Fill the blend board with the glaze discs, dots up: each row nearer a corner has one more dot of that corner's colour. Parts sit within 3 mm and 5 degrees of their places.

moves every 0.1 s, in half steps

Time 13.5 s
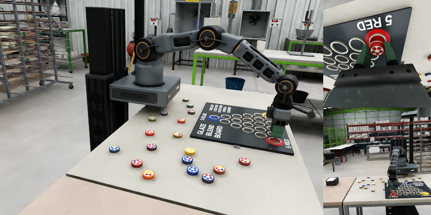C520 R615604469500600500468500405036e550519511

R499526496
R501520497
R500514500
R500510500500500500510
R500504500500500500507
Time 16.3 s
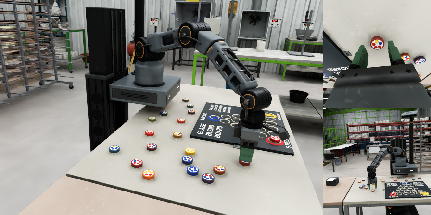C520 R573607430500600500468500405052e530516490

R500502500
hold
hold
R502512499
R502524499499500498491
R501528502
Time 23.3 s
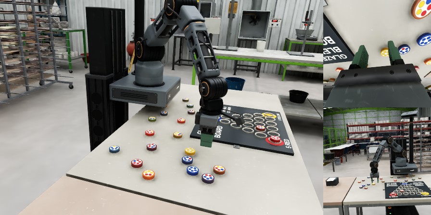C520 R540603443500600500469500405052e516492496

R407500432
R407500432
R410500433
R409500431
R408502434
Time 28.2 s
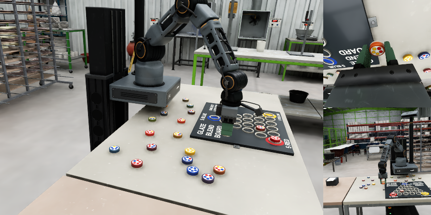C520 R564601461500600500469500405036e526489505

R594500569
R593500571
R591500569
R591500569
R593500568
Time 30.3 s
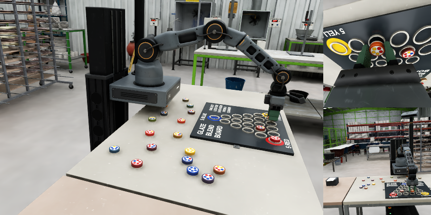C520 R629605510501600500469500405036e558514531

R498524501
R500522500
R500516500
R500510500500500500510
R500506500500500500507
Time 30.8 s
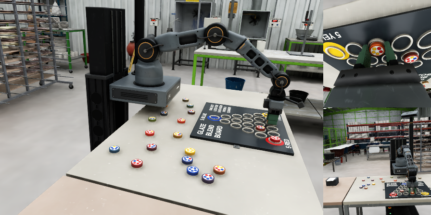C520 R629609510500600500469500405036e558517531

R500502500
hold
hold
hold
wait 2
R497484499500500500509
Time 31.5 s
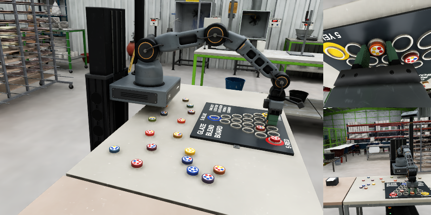C520 R629610510501600500469500405043e558517531

R492470496
R474464483
R454472471
R430484456
R411494449
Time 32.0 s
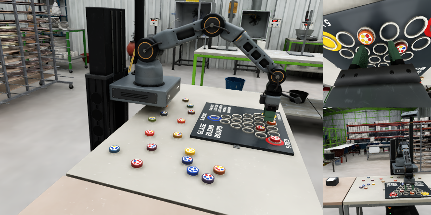C520 R620603504501600500469500405052e553506528

R401500441
R401500441
R401500441
R401498441
R401500441
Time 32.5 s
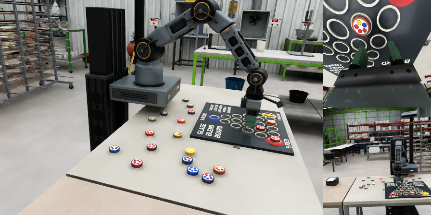C520 R594603489501600500469500405052e542493519

R401500441
R400500439
R400500439
R401500441
R401500441
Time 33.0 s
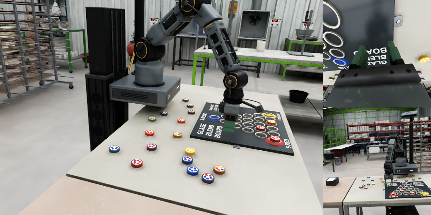C520 R568603474501600500469500405052e529487510

R401498441
R402500440
R402500440
R400500439
R401500441
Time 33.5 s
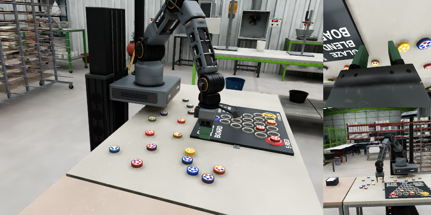C520 R541603458501600500469500405052e515486501

R402500440
R402500440
R401500441
R402500440
R401502441
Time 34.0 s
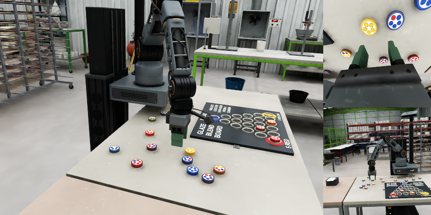C520 R515603442501600500469500405052e501488494

R402500440
R402500440
R404504442
R409510446
R427514455
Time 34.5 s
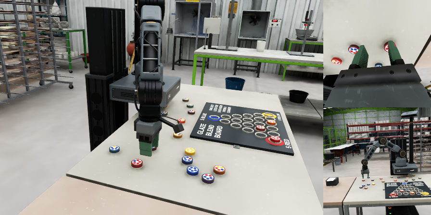C520 R490604427500600500469501405052e488494487

R450518468
R473516484
R488514493
hold
hold
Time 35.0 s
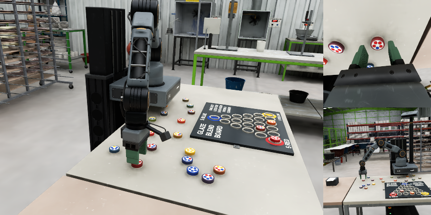C520 R482608423500600500469500405052e484499483

hold
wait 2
R500512500
R499524498500500500491
R501526497
R502520499
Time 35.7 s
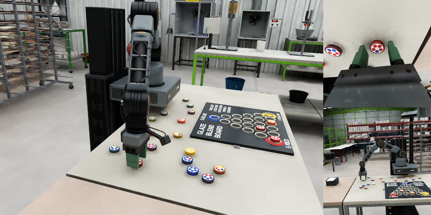C520 R482611422500600500469500405047e484502482

hold
R500504500
hold
R500500500500500500483
hold
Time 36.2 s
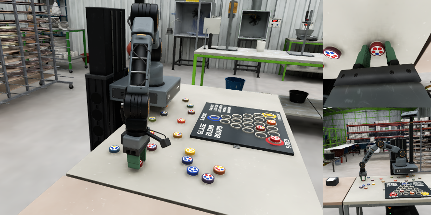C520 R482613422500600500469500405037e484503482

hold
hold
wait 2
R501484502
R508468504
R528456513
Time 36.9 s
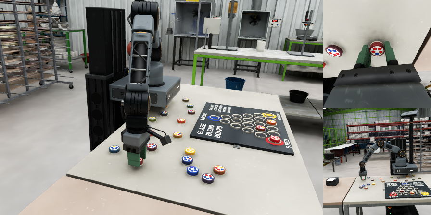C520 R483610423500600500469500405036e484500483

R549456523
R575462534
R594472543
R604484548
R605494550
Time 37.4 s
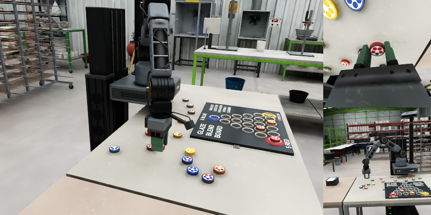C520 R503601432500600500469500405036e495491490

R605498550
R607500549
R607500549
R607500549
R607498549
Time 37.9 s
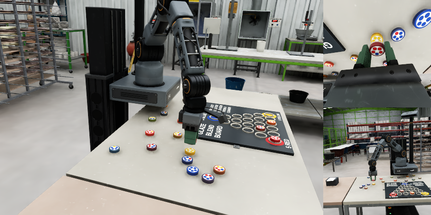C520 R528601444500600500469500405036e509488496

R607500549
R607500549
R607500549
R607500549
R604500548
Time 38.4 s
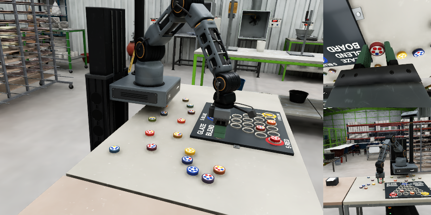C520 R559601458500600500469500405036e524489503

R607500549
R607500549
R607500549
R604500548
R603502547
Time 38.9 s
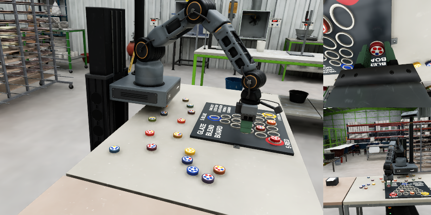C520 R587601471500600500469500405036e537496510

R596506544
R577510536
R555512526
R530512513
R513508506
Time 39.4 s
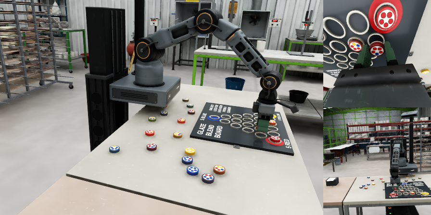C520 R605604479500600500469500405036e546504515

R503504501
hold
hold
hold
R500510500
R500518500
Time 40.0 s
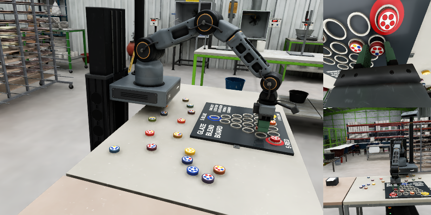C520 R605605479500600500469500405036e547505515

R498522501
R498520501
R500516500
R502512499500500500510
R500506500500500500507
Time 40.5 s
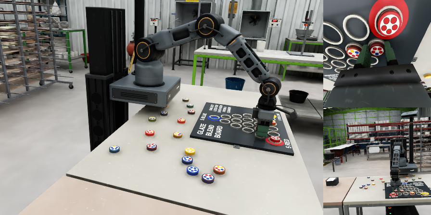C520 R605610479500600500469500405036e548508514

hold
hold
hold
hold
hold
hold
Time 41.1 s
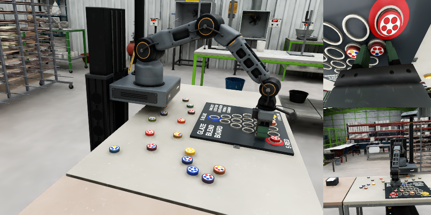C520 R605610479500600500469500405043e548508514

R499484498500500500509
R496468493500502500500
R481464479500504500500
R467472464501504502500
R449484445501506502500
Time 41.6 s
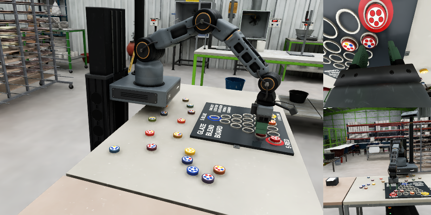C520 R600603474500600500467500406052e545504513

R436494430500510500500
R426500422500512500500
R426500422500512500500
R427500423500510500500
R429500422498510501500
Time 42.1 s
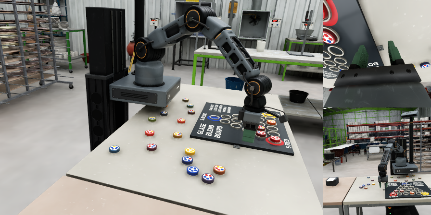C520 R582603454500600501458501409052e535502503

R428500421498510501500
R429500422500510500500
R429500422500510500500
R429502422500512500500
R429502422498512501500
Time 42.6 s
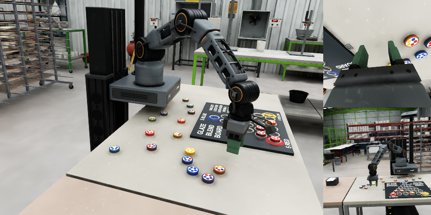C520 R563603433500600501449501414052e526505493

R428500421498510501500
R429500422500510500500
R429500422500510500500
R430504424500510500500
R433508429498510501500
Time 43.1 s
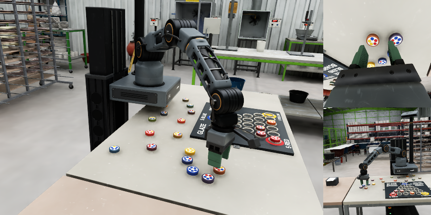C520 R544603413500600501441501419052e516514483

R445516443498508501500
R463518459500506500500
R481516479
R493512490
R498506497
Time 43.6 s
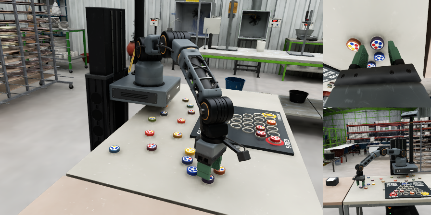C520 R537607405500600501438501421052e512524479

R500504500
hold
hold
R500512500
R500522500500500500491
R500526500
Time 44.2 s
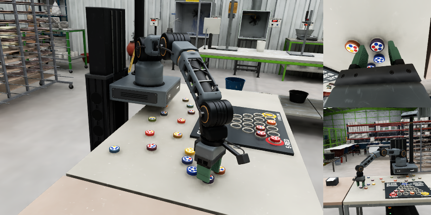C520 R537610405500600501438500421052e512526478

R500520500
hold
hold
R500500500
R500500500500500500483
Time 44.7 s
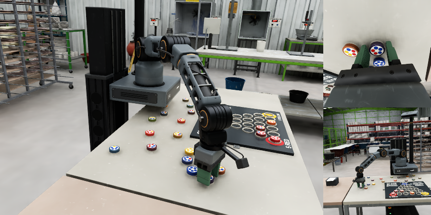C520 R537612405500600500438500421043e512528478

hold
hold
hold
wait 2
R502484503
R504468509
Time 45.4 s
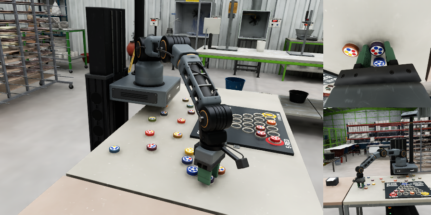C520 R537612406500600501438500421036e512527478

R512456526500498500500
R524456547500496500500
R538460571500492500500
R547468592500490500500
R549482599500490500500
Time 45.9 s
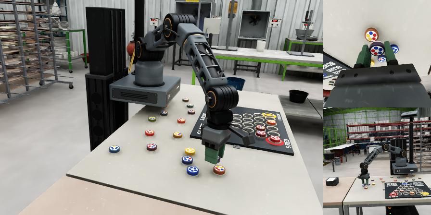C520 R544602420500600500442500418036e515508486

R552494603501490502500
R552500603501488502500
R552500603500488500500
R550498601502490499500
R550498601502490499500
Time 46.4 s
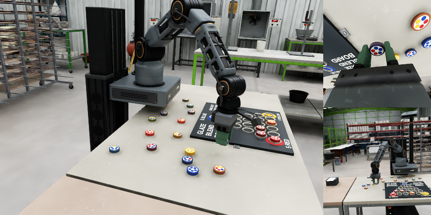C520 R556601444500600499450499413037e523494498

R552498603502490499500
R552500603500490500500
R550500601500490500500
R550500601500488500500
R550498601502488499500
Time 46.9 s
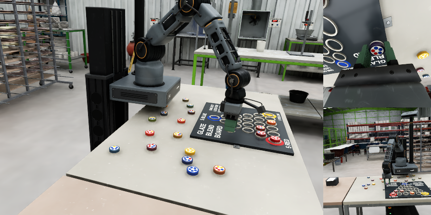C520 R571601473500600499459499409037e530488511

R551500598502490499500
R550502597501490502500
R548506593501490502500
R537508574500492500500
R527512554502494499500
